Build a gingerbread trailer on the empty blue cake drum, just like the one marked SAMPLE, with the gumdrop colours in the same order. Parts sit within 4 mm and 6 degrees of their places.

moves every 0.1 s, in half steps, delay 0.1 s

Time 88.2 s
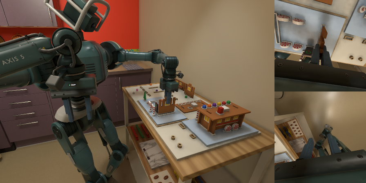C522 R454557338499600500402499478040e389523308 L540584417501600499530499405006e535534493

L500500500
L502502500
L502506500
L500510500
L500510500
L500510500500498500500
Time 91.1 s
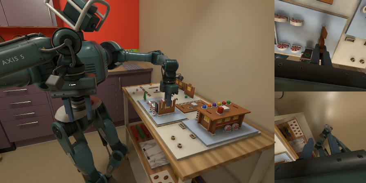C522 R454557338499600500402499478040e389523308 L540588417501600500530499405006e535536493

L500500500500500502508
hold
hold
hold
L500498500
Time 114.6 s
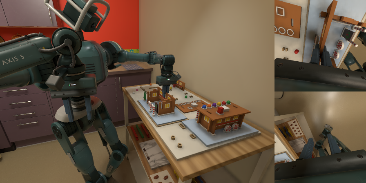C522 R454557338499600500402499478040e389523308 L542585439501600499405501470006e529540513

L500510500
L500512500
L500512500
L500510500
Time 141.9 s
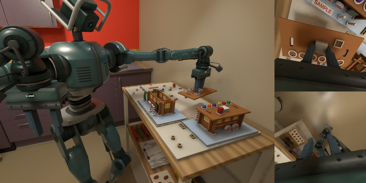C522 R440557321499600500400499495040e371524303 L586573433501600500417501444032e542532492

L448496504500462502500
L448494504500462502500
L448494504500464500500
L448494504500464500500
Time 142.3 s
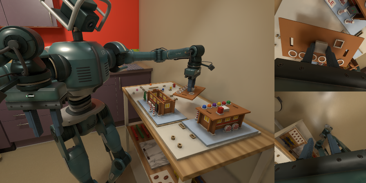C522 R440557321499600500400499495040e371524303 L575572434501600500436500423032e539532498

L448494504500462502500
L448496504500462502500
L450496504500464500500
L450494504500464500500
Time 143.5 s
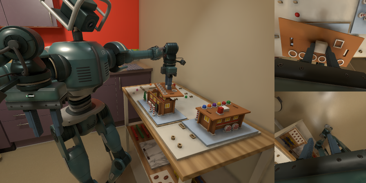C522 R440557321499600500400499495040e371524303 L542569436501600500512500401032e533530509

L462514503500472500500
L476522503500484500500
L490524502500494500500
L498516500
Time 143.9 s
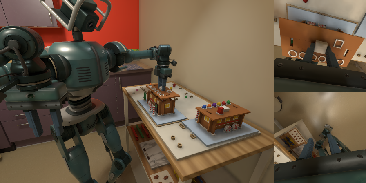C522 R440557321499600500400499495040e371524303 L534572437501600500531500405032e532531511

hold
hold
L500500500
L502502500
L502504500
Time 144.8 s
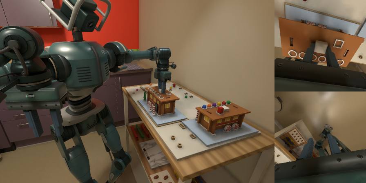C522 R440557321499600500400499495040e371524303 L535576437501600500531500405032e532531511

L500508500
L500508500
L500508500
L500508500
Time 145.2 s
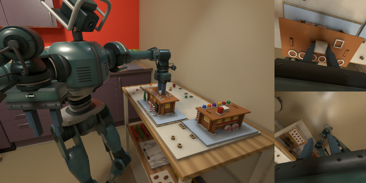C522 R440557321499600500400499495040e371524303 L535578437501600500531500405032e532532511

hold
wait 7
L500500500500498500510
L500500500500498502508
hold
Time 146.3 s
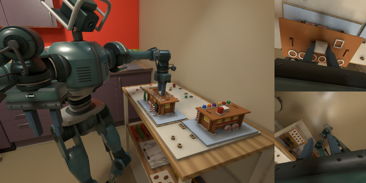C522 R440557321499600500400499495040e371524303 L535579437500600500531500405032e532532511

hold
L500494500
L500482500
L501470504
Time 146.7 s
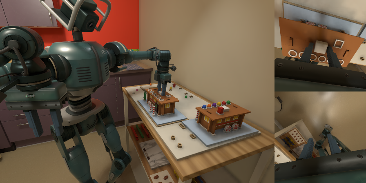C522 R440557321499600500400499495040e371524303 L535579437500600500532500405040e532532511

L505462513500502498500
L514466530
L527482556500502500500
L540500578500504500483
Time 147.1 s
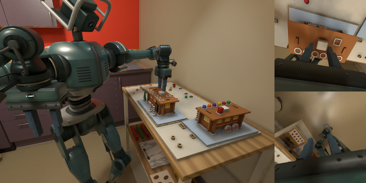C522 R440557321499600500400499495040e371524303 L536572440501600500531500405040e530530513

L546512589500504500500
L547516593500504500500
L547518593500504500500
L547518595500506500500
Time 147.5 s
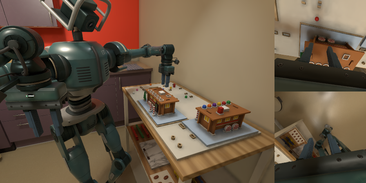C522 R440557321499600500400499495040e371524303 L545573457500600499528499404036e517527527

L547520595
L547520595502504500500e454492527
L547520593502506498500e460496522
L547520593e467494517
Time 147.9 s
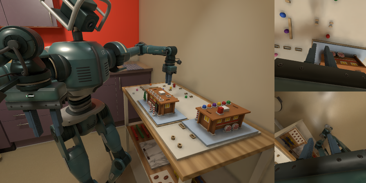C522 R440557321499600500400499495040e371524303 L554577477500600500525500403023e506524534

L547520593500504500500e478494511
L547518593500504500500e485498507
L547518593500506498500
L547520593502506498500
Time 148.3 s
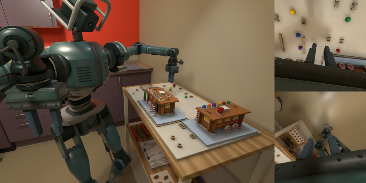C522 R440557321500600500400500495040e371524303 L564581497500600499522499402023e500524537

L547520593502504500500
L549520592502504500500
L547522593500504498500
L544528587500504498500
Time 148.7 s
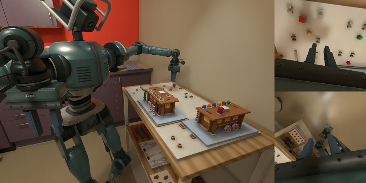C522 R440557321499600500400499495040e371524303 L574585517500600499518499402023e502523536

L540532578502504500500
L532534557502504500500
L518534529
L505526507
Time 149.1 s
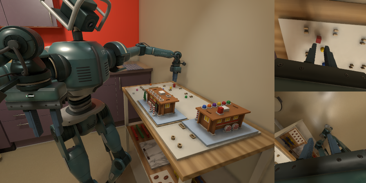C522 R440557321499600500400499495040e371524303 L582592533500600499515499401023e507525533

hold
hold
L500500500
hold
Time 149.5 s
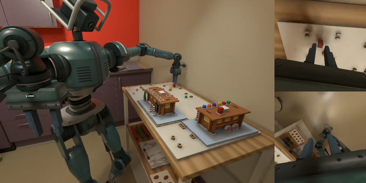C522 R440557321499600500400499495040e371524303 L582595534501600500515500401023e509525533

L500506500
L502520500
L502530498
L500532500
L500526500500498500489
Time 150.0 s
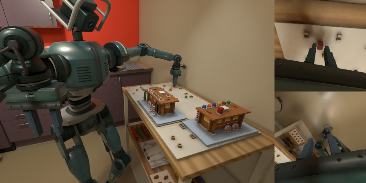C522 R440557321499600500400499495040e371524303 L583599534500600500515500401023e510526532

L500516500
hold
L500502500
hold
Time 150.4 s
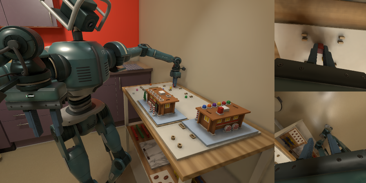C522 R440557321499600500400499495040e371524303 L583602534501600500516500401015e510526531

L500502500500502500495
hold
L500502500500500500500
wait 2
L500490498
L496476493e489502508
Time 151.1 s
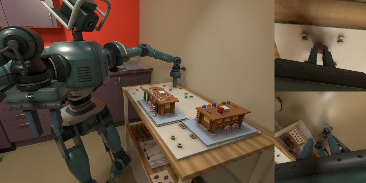C522 R440557321499600500400499495040e371524303 L583602534501600500516500401015e510526531

L488460472500498500500
L479452445
L471454424500498500500
L466462411500496500500
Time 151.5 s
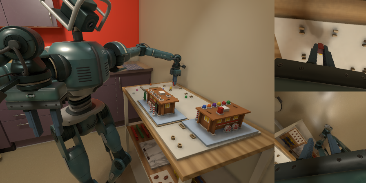C522 R440557321499600500400499495040e371524303 L580595528501600500516500401015e507525534

L465470405
L464472403498496502500
L462472403498494502500e502506500
L462472403
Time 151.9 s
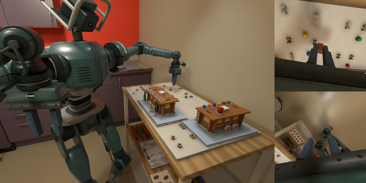C522 R440557321499600500400499495040e371524303 L573588509501600500519500402015e503523535

L464472401500496500500
L464474401500496500500
L464474401498496500500
L464474403498496502500
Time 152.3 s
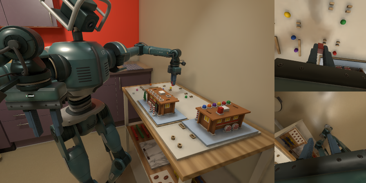C522 R440557321499600500400499495040e371524303 L566582488501600501522500403015e506525534

L464474403498496502500
L464474403500496500500
L462472403500496500500
L462472403500496500500
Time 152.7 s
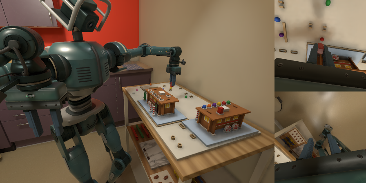C522 R440557321499600500400499495040e371524303 L558576468501600500525500403015e514527529

L464474403
L464474403498496502500e563510437
L464476403498496502500e562506431
L463484405500496500500e557506426
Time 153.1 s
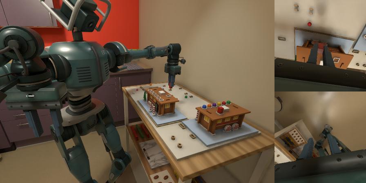C522 R440557321499600500400499495040e371524303 L551570447501600500528500404015e527530517

L469498416500496500500e547506429
L474512432500496500500
L486524462
L495526487
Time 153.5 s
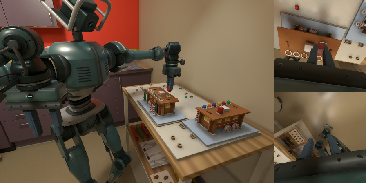C522 R440557321499600500400499495040e371524303 L544569430501600500531500405015e537531503

L500518498
hold
hold
hold
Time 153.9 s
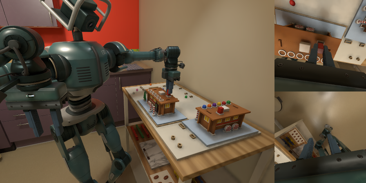C522 R440557321499600500400499495040e371524303 L544573428501600500531500405015e538532501

hold
L500504500
L500506500
L500510500
L500510500
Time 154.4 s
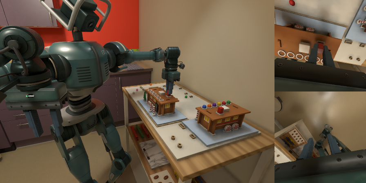C522 R440557321499600500400499495040e371524303 L544574428501600500531500405015e538533501

L500512500
L500508500
L500504500
hold
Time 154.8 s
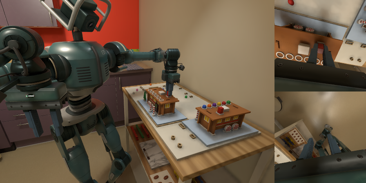C522 R440557321499600500400499495040e371524303 L544576428501600500531500405015e538533502

hold
L500500500500500500510
L500500500500500500507
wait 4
L500494500
L500484500
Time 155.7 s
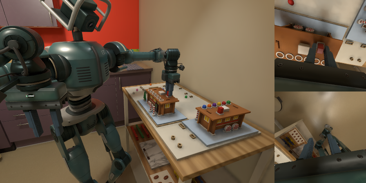C522 R440557321499600500400499495040e371524303 L544576428501600500531500405022e538533502

L500470500
L502454502
L513452516500498500500
L531464535500494500500
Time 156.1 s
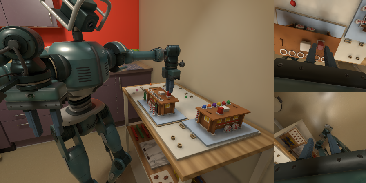C522 R440557321499600500400499495040e371524303 L544570428501600500531500405022e538532501

L548478556500492500514
L558486568500492500500
L563492573500492500500
L566496575500490500500
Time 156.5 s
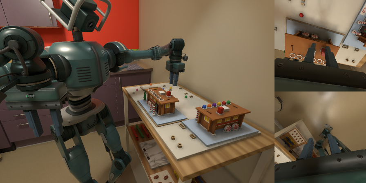C522 R440557321499600500400499495040e371524303 L552564438501600500535499406032e534530508

L566496575500490500500
L566498575500490500500
L563498571502490500500
L558498566502492498500
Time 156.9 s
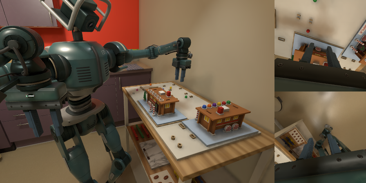C522 R440557321499600500400499495040e371524303 L566563454500600499542499409036e528529516

L545498552500494498500
L530498537500496500500
L516498519
L507500507
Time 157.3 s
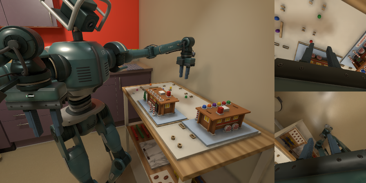C522 R440557321499600500400499495040e371524303 L576563465500600499546499411036e526529518

hold
hold
B500500501
B500500509
B500500524
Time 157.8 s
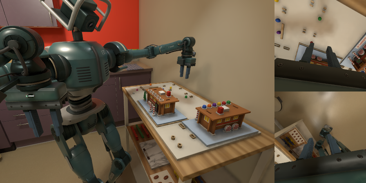C522 R440557321499600500400499495040e371524303 L576563466500600500546500411036e526529518

B500500542
B500501556
B500501565
B500501568
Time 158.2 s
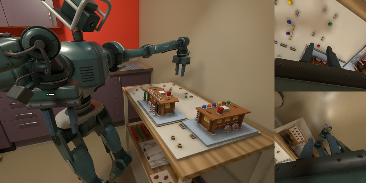C522 R451557324499600500401499484040e385524298 L572563483500600500555500417036e516529529

B500501566
B500501558
B499500546
B499500529
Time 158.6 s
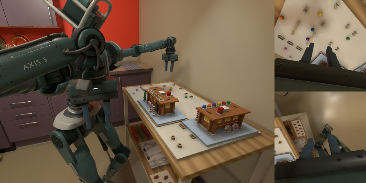C522 R471557331499600500406499466040e410524293 L559563510500600500570499429036e495529545

B500500512
hold
hold
hold
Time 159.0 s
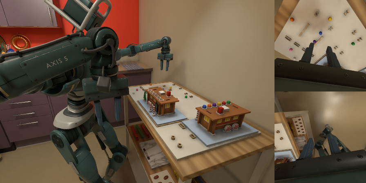C522 R476557334499600500408499461040e417524293 L554563517500600500574499433036e489529548

hold
hold
hold
L500512500
L500528500
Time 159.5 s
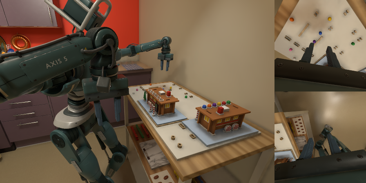C522 R476557334500600500408499461040e417524293 L554563517500600500574500433036e489529548

L500554500
L500574500
L500592500
L500600500
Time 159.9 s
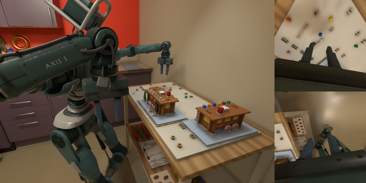C522 R476557334500600500408499461040e417524293 L554573517500600500574500433036e488530549

L500596500
L500586500
L500562500
L500540500
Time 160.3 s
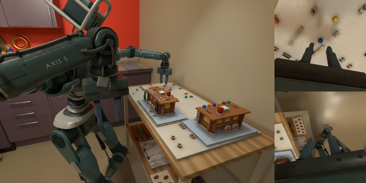C522 R476557334500600500408499461040e417524293 L555593517500600500574500433036e487532549

L500518500
hold
hold
hold
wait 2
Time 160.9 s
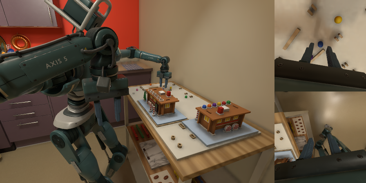C522 R476557334500600500408499461040e417524293 L555598517500600500574500432036e487533549

L502498500
hold
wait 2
L500512498
L500522498500498500500
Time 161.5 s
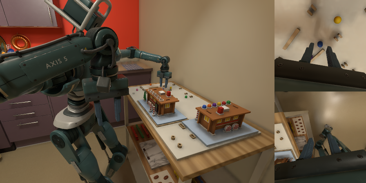C522 R476557334500600500408499461040e417524293 L555598517501600500574500432036e488533549

L500526498
L500522500500500500477
L500516500
L500508500
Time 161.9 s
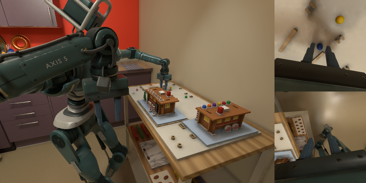C522 R476557334500600500408499461040e417524293 L555603516500600500574500433027e488534549

hold
hold
hold
L500502500500500500496
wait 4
L500488500
L500472500
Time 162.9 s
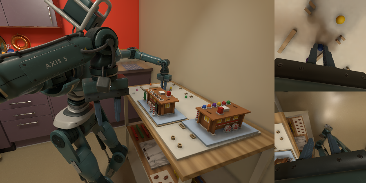C522 R476557334500600500408499461040e417524293 L555604516500600500574500433016e488534549

L499446494500502500500
L497426484500504500500
L491420463500512500500
L486426440500522500500
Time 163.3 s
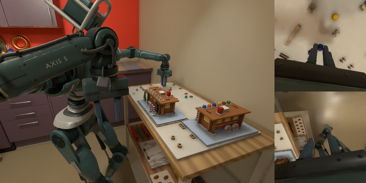C522 R476557334500600500408499461040e417524293 L554591514501600500573499431016e488532549

L482442418500530500500
L477458407500532500500
L476472401500534500500e546502473
L476476399500534500500
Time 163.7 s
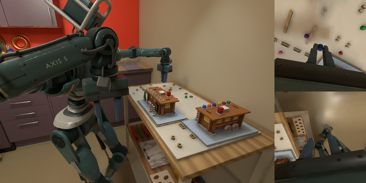C522 R476557334500600500408499461040e417524293 L550580497501600500556499417016e492533547

L476480399500536502500
L474482399500536502500
L476482399500536500500
L475480397500536500500
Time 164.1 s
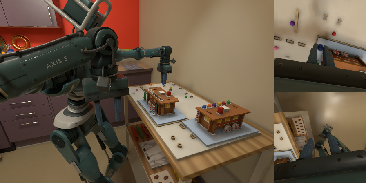C522 R476557334500600500408499461040e417524293 L545576475501600501533500406016e503534539

L475480397498536500500
L476480399498534500500e557496428
L476482399500534500500e554494424
L476482399500536500500e551482418
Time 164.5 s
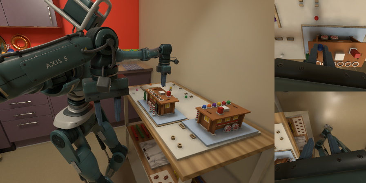C522 R476557334500600499408499461040e417524293 L540572454501600500508500400016e516535525

L476482399500536500500e545474418
L476482399498536500500e541464417
L475488397498536500500e532466414
L476498401500534500500e527478409
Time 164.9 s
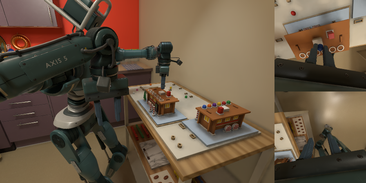C522 R476557334499600500408499461040e417523293 L535568432501600500482501402016e526529508

L479514416500528500500
L484532438498522500500
L491538465498512500500
L497532486
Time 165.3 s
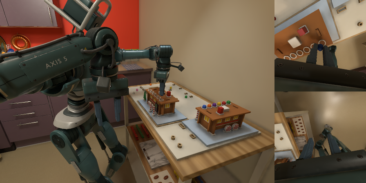C522 R476557334500600500408499461040e417523293 L531572416501600500463501407016e530528491

L500518498
hold
hold
hold
L500502500500502500500
